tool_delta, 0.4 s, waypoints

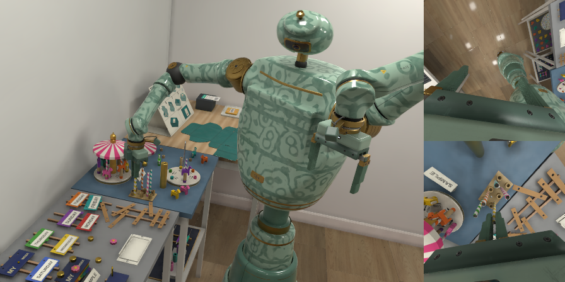R -219 839 1430, 0 100 -1, 63 0 -78, 7. L 330 446 833, 0 100 0, -64 0 77, 110. Base. Camera 948, 4 42 91, 99 -11 0

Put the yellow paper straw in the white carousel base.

R499500443500500500501 L500500500 B500500500
